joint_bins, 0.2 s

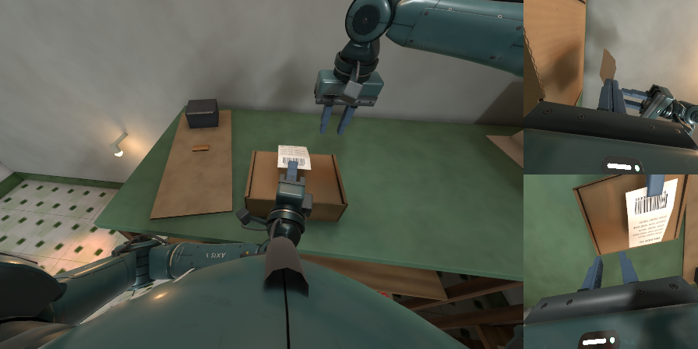R joints 107 31 -95 91 100 -91 60, 499 -122 226, 8 0 -100, 0 100 0, 30. L joints 31 11 -80 121 -54 -87 -22, 417 -36 169, 99 -10 1, -1 -1 100, 0. Torso joints 409. Base. Head 5 48. Camera 108 7 485, 67 6 -74, 9 -100 0

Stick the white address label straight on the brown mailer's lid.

128 128 128 128 128 128 128 70 128 124 127 126 127 127 127 0 128 128 128 128 128 128
